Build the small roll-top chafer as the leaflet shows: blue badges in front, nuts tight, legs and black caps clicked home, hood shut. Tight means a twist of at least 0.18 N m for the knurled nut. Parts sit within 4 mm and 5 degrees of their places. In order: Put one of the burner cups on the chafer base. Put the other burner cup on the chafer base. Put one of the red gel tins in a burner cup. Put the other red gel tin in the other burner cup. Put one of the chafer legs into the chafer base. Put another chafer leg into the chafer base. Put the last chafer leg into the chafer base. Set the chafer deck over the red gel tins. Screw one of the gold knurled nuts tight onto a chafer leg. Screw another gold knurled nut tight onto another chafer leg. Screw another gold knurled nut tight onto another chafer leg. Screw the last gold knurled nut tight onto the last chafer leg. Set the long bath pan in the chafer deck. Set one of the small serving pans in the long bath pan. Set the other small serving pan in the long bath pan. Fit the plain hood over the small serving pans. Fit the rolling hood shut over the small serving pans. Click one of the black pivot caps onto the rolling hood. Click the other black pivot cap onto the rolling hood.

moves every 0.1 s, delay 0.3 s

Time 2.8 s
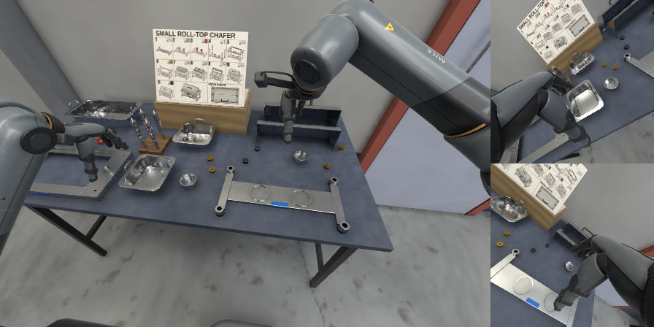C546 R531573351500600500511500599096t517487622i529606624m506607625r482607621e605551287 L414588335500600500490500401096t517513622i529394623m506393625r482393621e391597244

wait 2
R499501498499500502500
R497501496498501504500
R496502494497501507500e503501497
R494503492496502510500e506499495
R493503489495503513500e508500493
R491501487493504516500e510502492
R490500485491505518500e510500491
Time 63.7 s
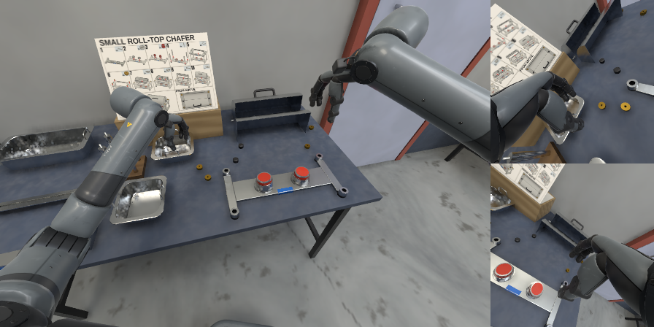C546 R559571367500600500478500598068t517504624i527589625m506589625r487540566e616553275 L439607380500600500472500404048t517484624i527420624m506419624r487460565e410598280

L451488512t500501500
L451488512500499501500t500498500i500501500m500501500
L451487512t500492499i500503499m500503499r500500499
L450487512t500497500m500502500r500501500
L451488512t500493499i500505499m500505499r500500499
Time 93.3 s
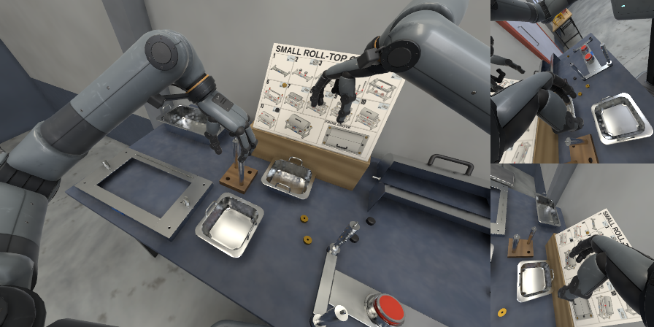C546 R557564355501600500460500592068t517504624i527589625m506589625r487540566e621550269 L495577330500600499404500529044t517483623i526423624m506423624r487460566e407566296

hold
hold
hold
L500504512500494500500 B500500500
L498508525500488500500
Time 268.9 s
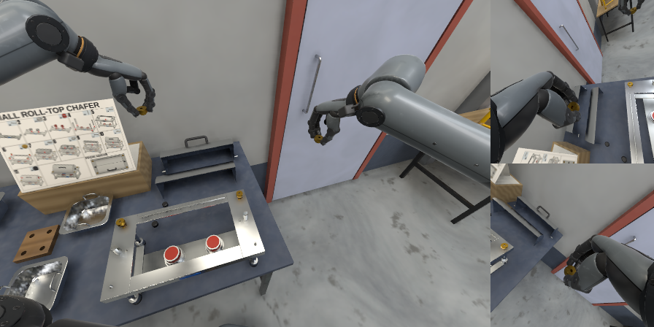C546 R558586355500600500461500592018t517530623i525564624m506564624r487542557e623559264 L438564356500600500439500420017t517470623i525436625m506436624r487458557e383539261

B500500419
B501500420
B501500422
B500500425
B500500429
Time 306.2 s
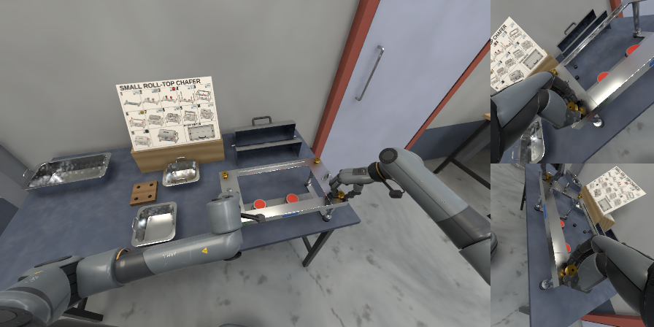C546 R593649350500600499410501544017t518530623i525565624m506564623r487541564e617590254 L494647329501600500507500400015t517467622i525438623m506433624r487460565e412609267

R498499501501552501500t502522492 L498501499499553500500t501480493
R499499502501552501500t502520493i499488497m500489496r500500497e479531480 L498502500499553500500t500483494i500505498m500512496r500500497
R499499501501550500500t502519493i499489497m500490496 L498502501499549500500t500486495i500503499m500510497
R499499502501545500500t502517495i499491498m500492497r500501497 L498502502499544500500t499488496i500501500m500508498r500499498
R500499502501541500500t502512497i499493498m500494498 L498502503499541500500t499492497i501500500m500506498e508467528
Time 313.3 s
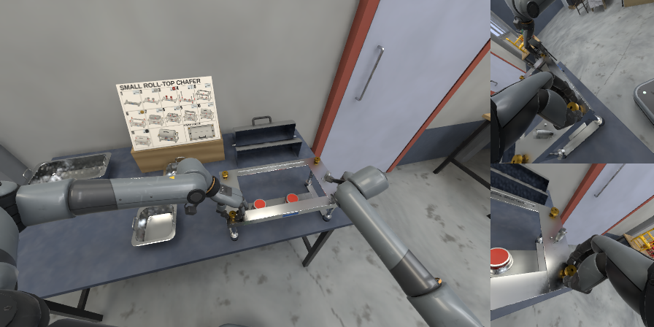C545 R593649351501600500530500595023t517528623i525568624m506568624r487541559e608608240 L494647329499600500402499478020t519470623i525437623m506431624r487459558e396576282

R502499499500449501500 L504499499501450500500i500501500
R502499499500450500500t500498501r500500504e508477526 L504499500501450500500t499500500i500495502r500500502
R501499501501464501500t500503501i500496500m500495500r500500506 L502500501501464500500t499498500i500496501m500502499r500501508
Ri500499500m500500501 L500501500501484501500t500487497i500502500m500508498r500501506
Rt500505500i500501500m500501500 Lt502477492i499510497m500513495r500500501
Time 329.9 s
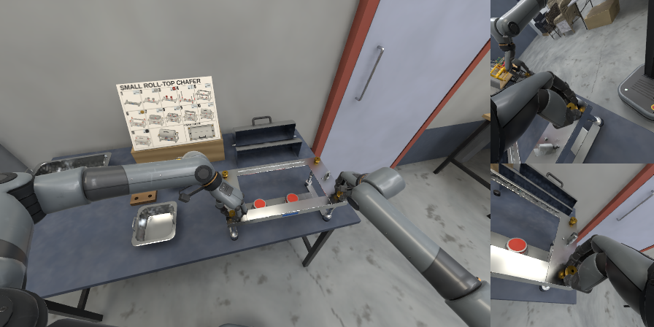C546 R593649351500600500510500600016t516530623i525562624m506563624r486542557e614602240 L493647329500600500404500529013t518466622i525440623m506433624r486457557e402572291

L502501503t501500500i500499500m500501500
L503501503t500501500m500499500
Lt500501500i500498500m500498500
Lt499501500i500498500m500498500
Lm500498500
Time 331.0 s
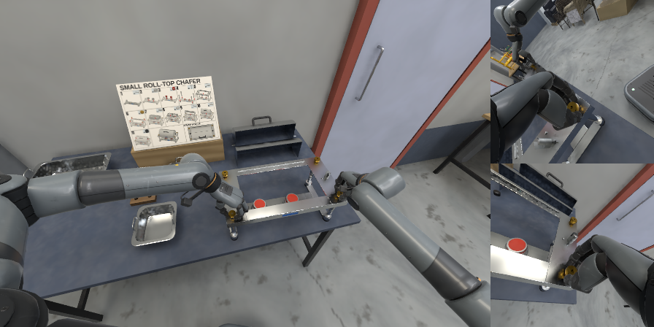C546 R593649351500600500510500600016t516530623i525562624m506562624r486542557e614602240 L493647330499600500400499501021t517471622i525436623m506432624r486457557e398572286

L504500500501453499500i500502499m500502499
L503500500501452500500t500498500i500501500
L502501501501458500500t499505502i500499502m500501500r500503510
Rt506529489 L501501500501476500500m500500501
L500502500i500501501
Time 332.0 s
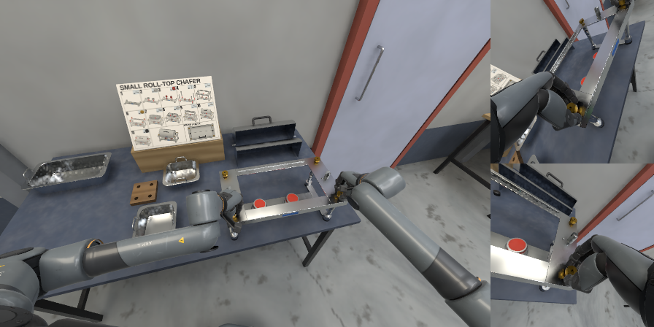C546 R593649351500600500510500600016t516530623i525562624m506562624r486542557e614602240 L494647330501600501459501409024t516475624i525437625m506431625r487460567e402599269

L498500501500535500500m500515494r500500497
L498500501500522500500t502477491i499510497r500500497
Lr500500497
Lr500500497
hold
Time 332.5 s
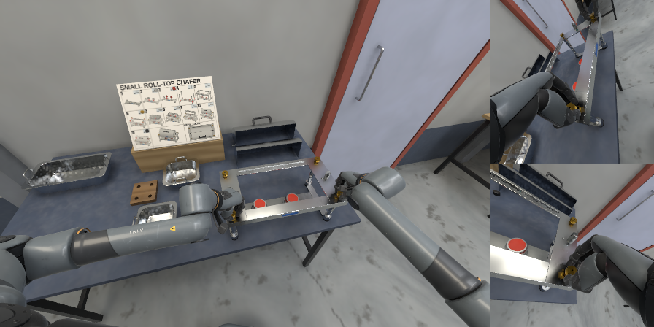C546 R593649351500600500510500600016t516530623i525562624m506562624r486542557e614602240 L494647329500600501428500431013t519466622i525441623m506434624r487460562e396588273

L500501502500506500500t500477491r500499498
L499501502500524501500
L497501503499540501500
L496502504499543500500t499477490r500499498
L497502505500540500500
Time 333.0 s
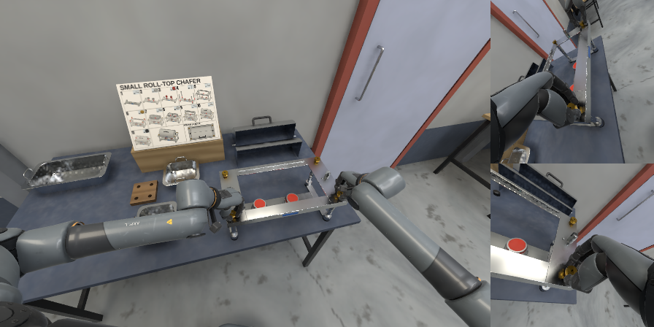C545 R593649351500600500510500600016t516530623i525562624m506562624r486542557e614602240 L494647329500600500421500439012t519466622i525441624m506434624r487459558e395584276

L498501505500526500500
hold
Lt495478491i499512495m500513495r500499500
hold
hold
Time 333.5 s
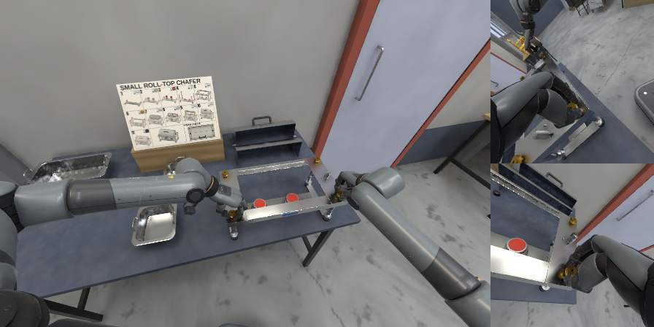C545 R593649351500600500510500600016t516530623i525562624m506562624r486542557e613602240 L493647329500600500400500497012t521466622i525440624m506434624r487458556e397571286

L499503504
L499504504t494478491
L499506504
L499508504
L499510504
L499511504t493478491i499511496
L499512504t499477490
L499514504
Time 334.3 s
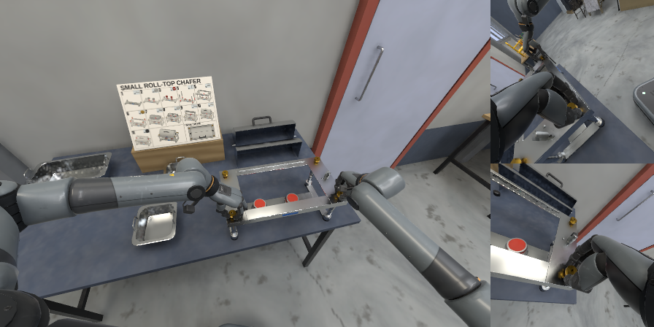C545 R593649352500600501510499600016t516530623i525562624m506563624r486542557e614603241 L493647330501600500400501498012t521466622i525440623m506435624r486457556e398572287

hold
R500502503 L500502503
hold
L500503504
R501502502500500500500
R501502503
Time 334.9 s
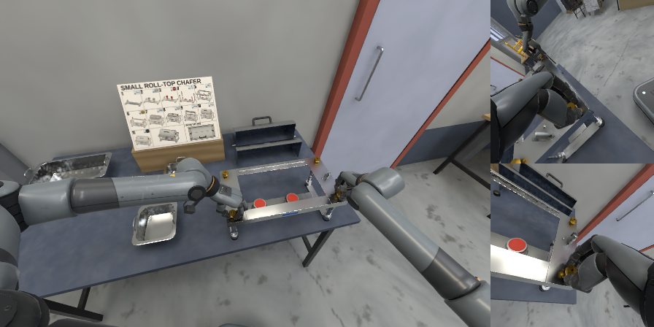C545 R593649352500600501510499600016t516530623i525562624m506563624r486542557e614603240 L494647330500600500400500498012t522466622i525441623m506435624r486457556e398572287

hold
L499503504
R500504503
R500506503
R501508502t505528488 L499503504
R501510502
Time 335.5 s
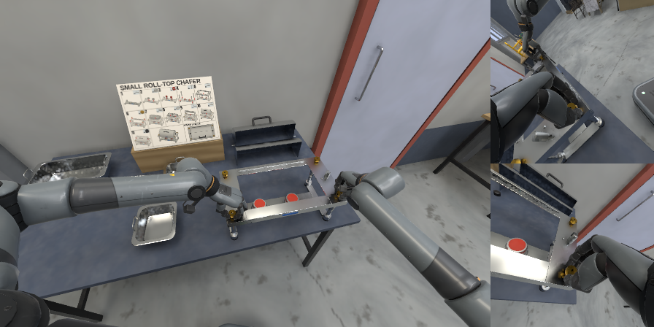C545 R593649352500600501509499600016t516530623i525562624m506563624r486542557e614602240 L494647330501600500400501498012t522466622i525441623m506435624r486457556e398572287

R501512503 L499503504
R501513502
R501515502t505528490i499488496m500487495
R501517502
hold
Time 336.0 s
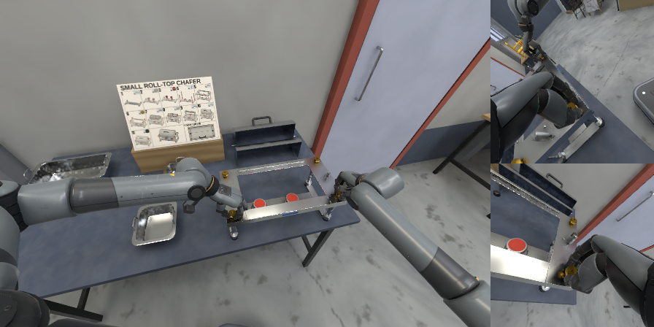C545 R593649352500600501510499600016t515530623i525562624m506562624r486542557e614603241 L494647330501600501400501498012t522466622i525440623m506435624r486457556e398572287

R501503504 L501502504
R501503503
L501502504500500500500
hold
R501503502
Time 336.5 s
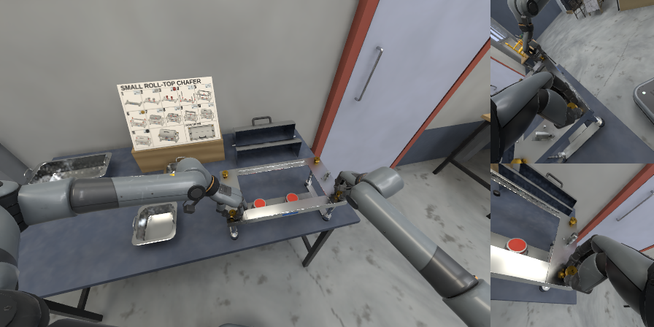C545 R593649352500600500510500600016t515529623i525561624m506562624r486542557e614603242 L494647330501600500400501498012t522466622i525440623m506435624r486457556e398572287

hold
R501504502 Lt499480492i499510496m500512495
R501504501 L501502504t499491497i500505498m500505498
L501502505499500501500t500501500i500499500m500500501
L502502504499488501500m500499500e498514491
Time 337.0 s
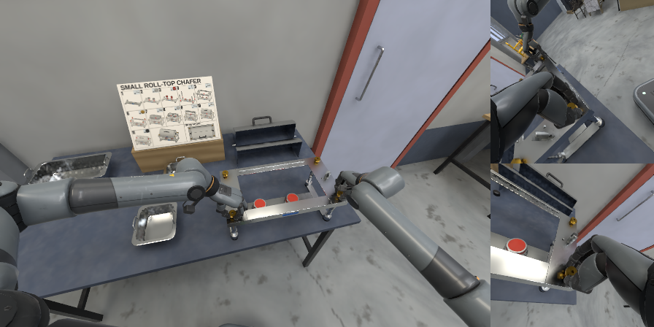C545 R593649352500600501510499600016t515528623i525560624m506561624r486542557e614603241 L494647330501600500400501498012t522466622i525440623m506435624r486457556e398572287

L503501503500469501500t499501500i500498500m500498500e492531474
L503500503501457500500t499500500i500498500m500497500
L503500503501452500500t500500499e501544467
R501504501 L504499502501451500500t500499499m500499500
L505499502501449500500m500501500
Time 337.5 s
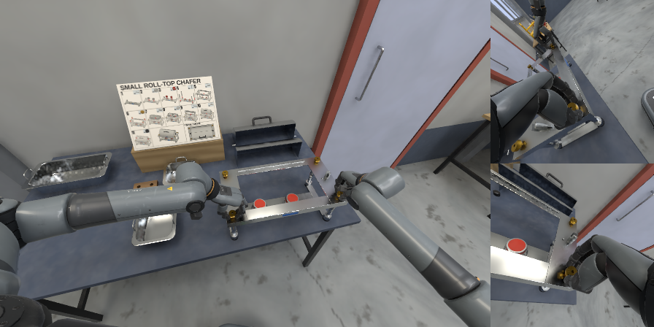C545 R593649352500600501510499600016t515529623i525561624m506562624r486542557e614603240 L494647330499600499409499459020t522471623i525437624m506433624r486457556e396582278

L504499502502461500500t495504501i500497501m500505500r500503510
R500504501 L502499502502481500500m500504500
L501500502501496500500t497492499i500503500m500503499r500501507
L500501501500501500500t500480495i499509498m500506497r500499499
L500501501500502500500t501483496i499507498m500504498r500500497
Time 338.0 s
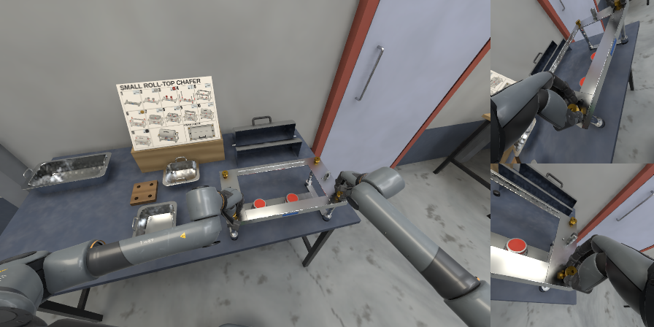C545 R593649352500600501510499600016t515529623i525561624m506561624r486542557e613603240 L494647331500600500459500409023t518474623i525434624m506435624r487460564e404602267

L501501502500503500500t501484495i500504498m500505497r500500497
L500501503500514500500t501483494i500504498m500508496r500500497
L499501503500532500500t501480493i500505498m500509496r500500497
L499500503500533500500t500478492i500506498m500510496r500500497
R501504501 L500500504500517500500t499477491i500506498m500510496r500499497
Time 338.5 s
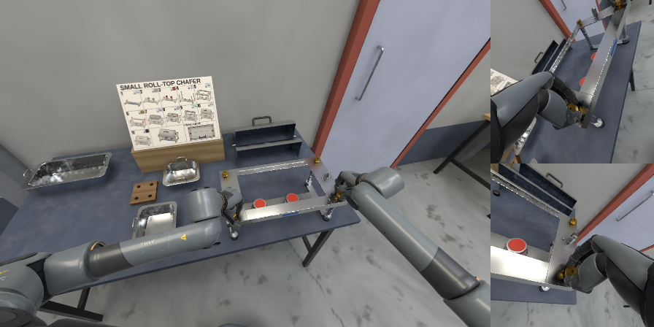C545 R593649352500600501510499600016t515529623i525561624m506562624r486542557e613603240 L494647331500600500450500414015t519470623i525440623m506435623r487459562e402600268

Lt498478492i500507498
Lr500499498
Lt496479492r500499498
L500500505500510500500
L499501505500527500500
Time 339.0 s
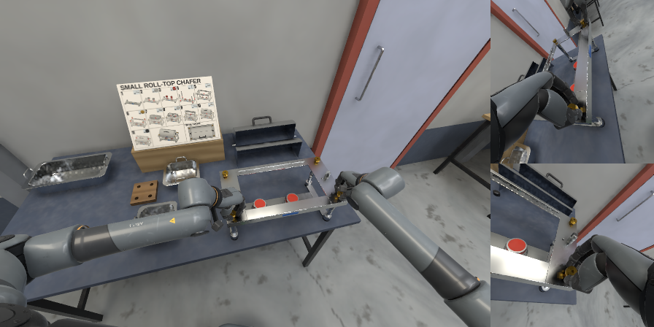C545 R593649352500600501510499600016t515529623i525561624m506562624r486542557e614603240 L494647330499600500426500432013t521468622i525441623m506436623r487458558e398592272

L497501506500538500500
L496501507499541500500
L496500509500532500500t498480492m500508497
L498499509500516499500
hold
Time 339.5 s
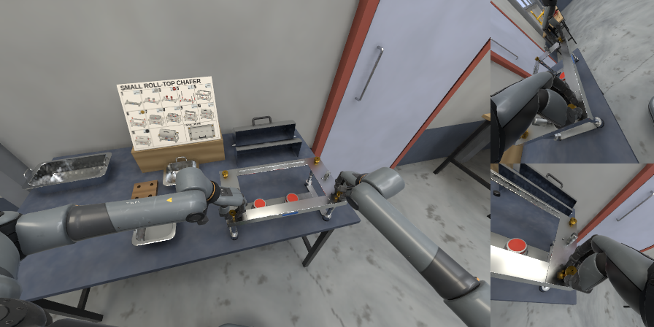C545 R593649352500600501510499600016t515530623i525561624m506562624r486542557e613603241 L494647330499600500405499469008t523464621i524443622m506436623r486458556e396582279

Lt495485494m500509497
hold
Lt497493497i500503499m500505498
L500500507t500500499i500501500m500501500
L500500507501490501500t500501500i500499500m500499500
L500499506501472501500t499501500i500498500m500498500
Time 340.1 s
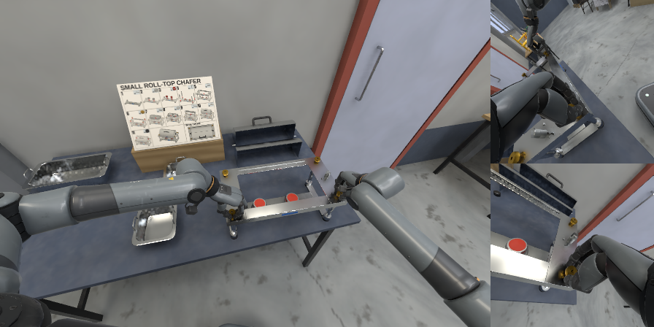C545 R593649352500600501510499600016t515529623i525561624m506562624r486542557e614603240 L494647330500600499401500490006t525462621i524443622m506436623r486458556e398576284

L500499505501460500500t498501500i500498500m500497500
R501504502 L501499504501456500500i500499500
L502499504501454500500
L503500503501454500500i500501499
L502500503502463500500t491506502i500495501m500502501r500502510
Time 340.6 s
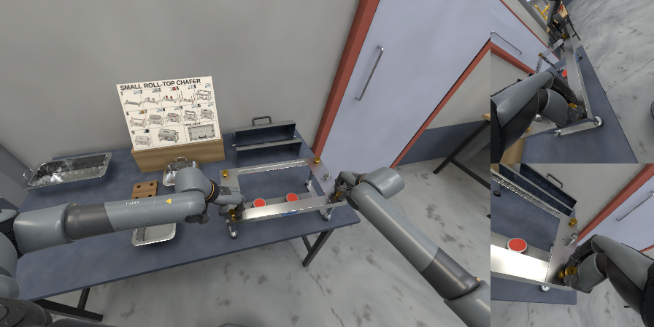C545 R593649352500600501510499600016t515529623i525561624m506562624r486542557e614603240 L493647331499600499414499448014t526466621i525439623m506432623r486458556e396581279

L501501502501481500500m500508502
L501502502500497500500t494497500i500500501m500501500
Lt500482494i499507498m500504497r500500499
L500501501500503501500t503471489i499512496m500508495
L500501502500503500500i499510497r500500497
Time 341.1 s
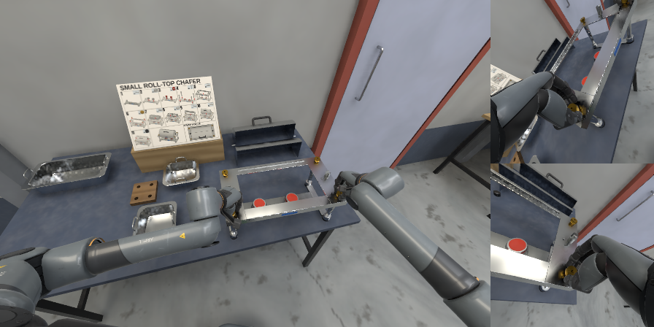C545 R593649352500600501510499600016t515529623i525561624m506562624r486542557e613603240 L494646332500600500459500409021t518472623i525435624m506435625r487460566e402599269

L500501503500512500500t503475490i499510497m500512495r500500497
L499501503500530500500i499510497
R502504502 L499500503500534500500r500500497
L499500504500519500500t498479491i499508497m500513495r500500497
hold
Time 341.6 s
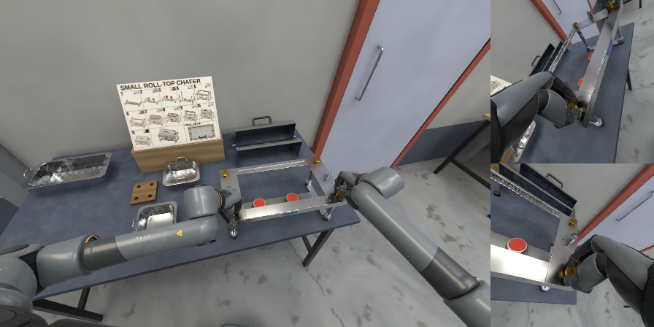C545 R592649352500600501510499600016t515529623i525561624m506562624r486542557e613603241 L494647331500600500445500416011t522465622i525441623m506434623r487460562e401597270

hold
L498501504499520500500t495480492m500512496r500499499
L497502504499540500500
L495502506500544500500t496481492m500511496r500499499
L495500508500541500500t496482492i499507498m500512496r500499499e508472527
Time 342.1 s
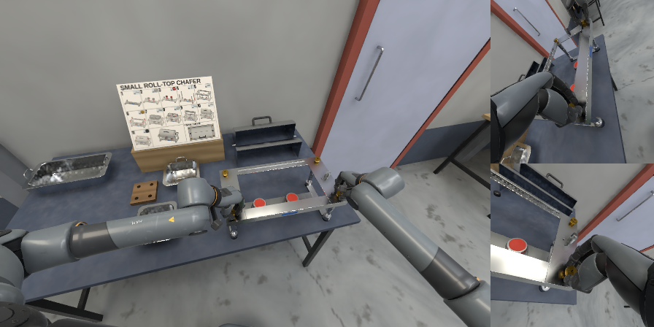C545 R593649352500600501510499600016t515529623i525561624m506562624r486542557e613603241 L494647331500600500419499442006t525461621i525442622m506435623r487459558e396586276

L496500508500527500500t495488495r500499499
R502504502 Li499509497m500512496r500499499
L497500506500502500500i499511497
Lt493492497i499511497m500511496
Lt493494498i499510497m500510497
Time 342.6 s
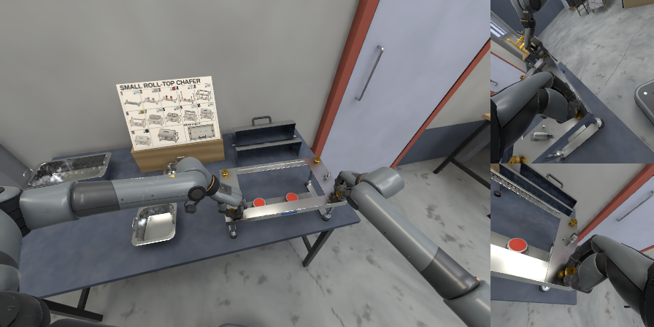C545 R592649352500600501510499600016t515529623i525561624m506562624r486542557e613603240 L494647331500600500400500496000t527450618i525442623m506438623r486458557e398574286

L500501502500500500500t492496499m500509497
Lt493495498
Lt493494497m500509496
Lt494493497
L500501502
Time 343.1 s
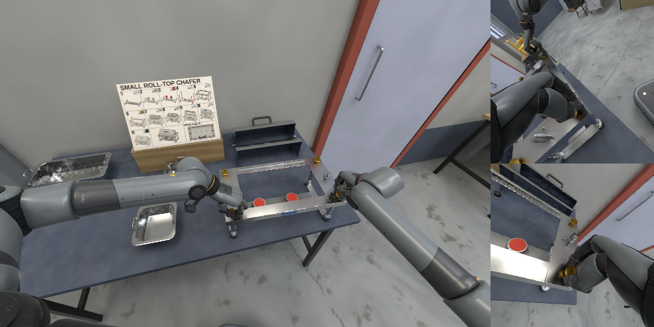C545 R592649352500600501510499600016t515529623i525561624m506562624r486542557e613603240 L494647330500600500400500496000t525451619i525441624m506439624r486457556e398574286

hold
L500501503
Lt495494497
Lm500508497
L500501502i499509497
Rt504529489i499489496 Lt495495496
L500501502
Li499508497
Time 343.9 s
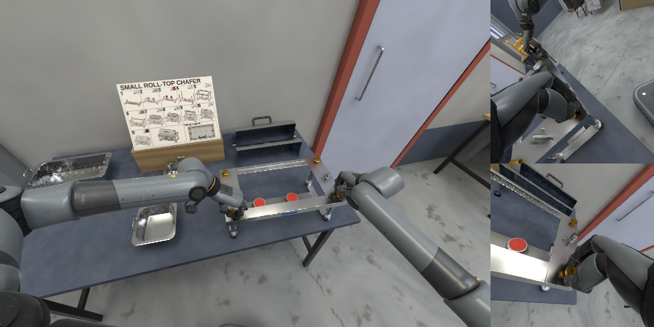C545 R593649352500600501510499600016t515529623i525561624m506562624r486542557e613603240 L494647330500600500400500496000t524452619i525441624m506440623r486457556e398575286

Lt496497498i499506498
Lt495506501i500499500m500501499r500501504
Lt494519504i501491501m500494501r500503507
Lt494524505i501487502m500491502r500501506
Lt494524505i501489501m500491502r500500506
Lt494525505i500495500m500496501r500500504
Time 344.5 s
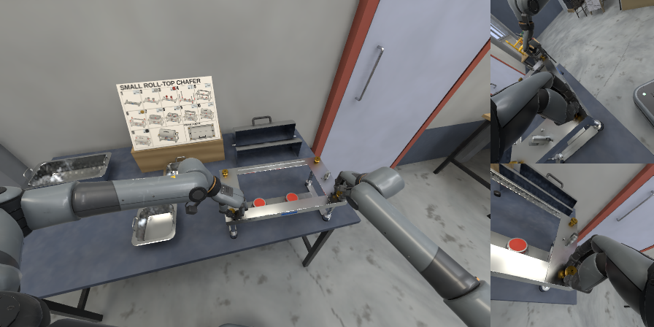C545 R592649352500600501510499600016t515529623i525561624m506562624r486542557e613603240 L495647329500600499400500496000t522455618i525440624m506440623r487459560e398575286

Lt492525505i500500499
Lt495513502
L500501503500493500500t500498500i500502500r500500501
L500500505500476501500t502492499i500503499e493514484
L499500506500462501500t502491499e492528473
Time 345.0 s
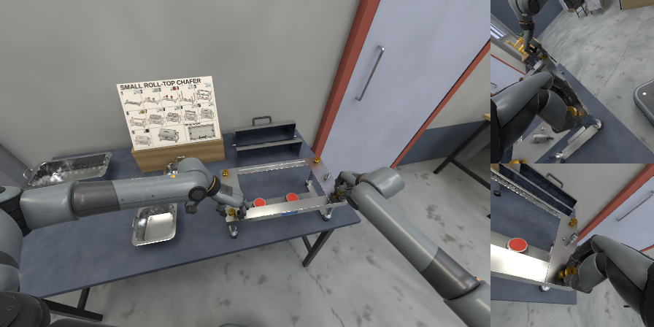C545 R593649352500600501510499600016t515529623i525561624m506562624r486542557e614603240 L495647330500600500400500496037t514484624i526430625m506432625r487460566e399574286

L500500504501455500500i500501500e497537470
L503500502501453499500t501497500e506543471
L505500501501452499500
L504499501501456500500t500498500i500503500m500504499
L503500501501474501500t500495500i499506500m500506500
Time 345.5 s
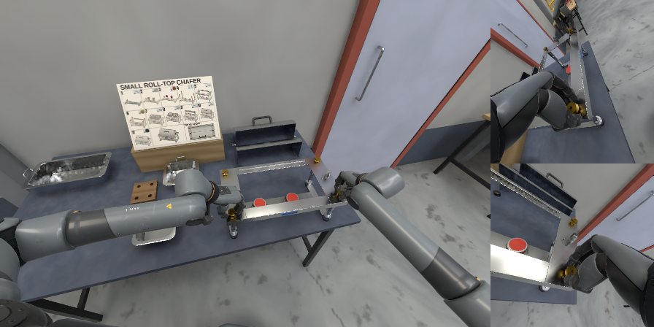C545 R593649352500600500510500600016t515529623i525561624m506562624r486542557e614603240 L493647332500600499426499433027t516476623i525432625m506432625r487460567e397589273

L502501501501493501500m500501500
L501502501t500496500i499506500
L500502501500502500500t501500500i500501500m500503499
L500501501500503500500t501490497i500506498m500510497r500500498
L500501501500508500500t502480493i499510496m500514495r500500497
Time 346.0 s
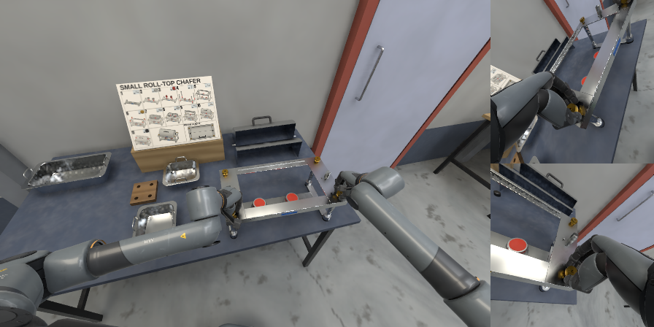C545 R593649352500600500510500600016t515529623i525561624m506562624r486542557e614603240 L494647332500600500459500409019t517471624i525438625m506432625r487460567e403601268

L500502501499524501500t502472489i499514494m500517493r500500497
L499501501499535501500t502474490r500500497
L498500502500524500500t501475490i499510496m500517493r500500497
L499500503500509499500r500500497
Lt499476490r500500497
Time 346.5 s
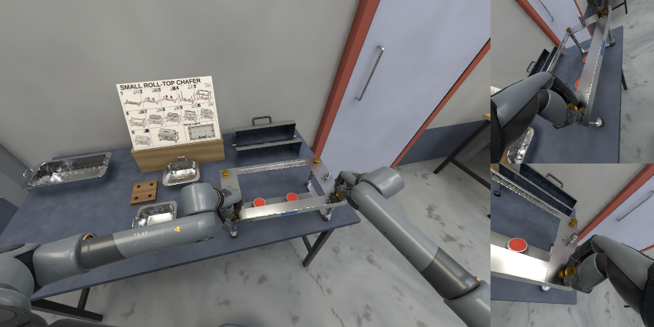C545 R593649352500600501510499600016t515529623i525561624m506562624r486542557e613603240 L494647332499600500437499423012t519468622i524443623m506435625r487460564e400596270

hold
Lt498483494i499508498m500512496
Lt499495499i500502500m500504499r500500501
Lt500501500i500499500m500499500
Lt500501500
Lt499501499i500499499m500499499
hold
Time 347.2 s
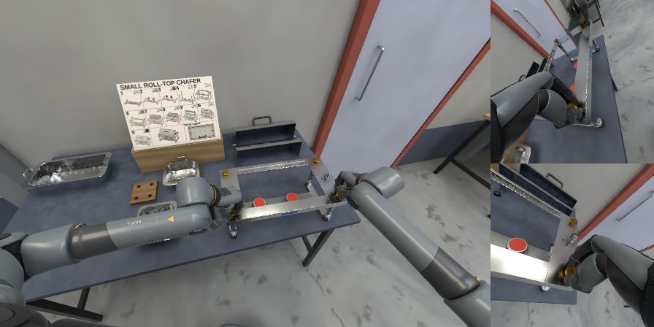C545 R593649352500600501510499600016t515529623i525561624m506562624r486542557e614603240 L493647332500600500426500433014t521468623i525441624m506434625r487460560e397590272

Lt499502500i500497500m500497500
Lt500503500i500497500m500497500
Lt499505500i501494500m500496500r500500501
Lt498505501i501492501m500498500r500500503
Lr500500504
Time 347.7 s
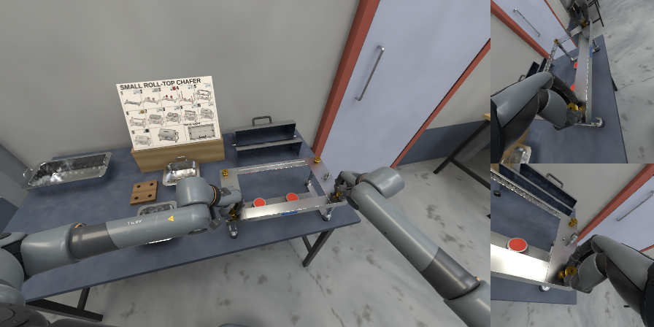C545 R593649352500600501510499600016t515529623i525561624m506562624r486542557e614603240 L493647332500600500426500433021t520471623i525437624m506431625r487459561e397590272

Lt498502501i500497501r500500504
L501501501500498500500t498501500i500499500r500500503
L501501502500493500500t499501500
L501500502499488500500t499501500i500499500e504508497
L501500502500485500500
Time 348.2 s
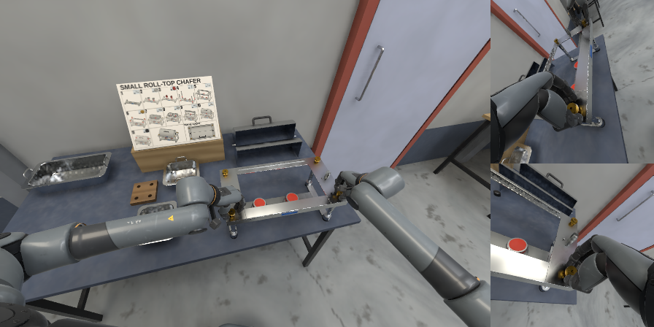C545 R593649352500600501510499600016t515529623i525561624m506562624r486542557e614603240 L493647332500600500427500432031t518476623i526430625m506429625r487460566e397591272

L501500502500483501500t500501500
L501500503500483501500t500501500m500499500
L501501503500484500500i500499500
L501501503500484500500
L501500503500484500500t500501500
